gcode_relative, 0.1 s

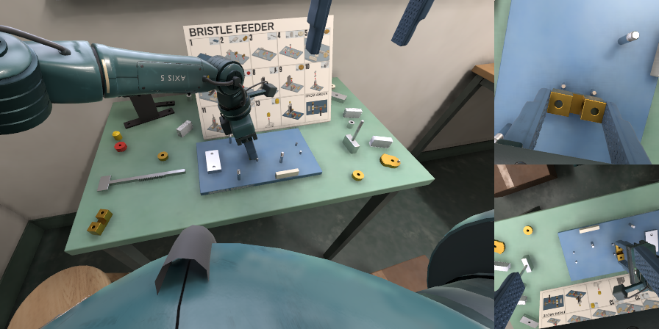R 359 -212 1157, 0 0 -100, 0 100 0, 110. L 495 -109 854, 0 -26 -97, -100 0 0, 52. Base. Head -12 50. Camera 105 -16 1258, 63 -13 -77, -21 -98 0

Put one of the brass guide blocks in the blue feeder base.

T2 G91 G1 X0.0 Y-3.0 Z-0.3 A-0.2 B0.3 C0.3 S41.8
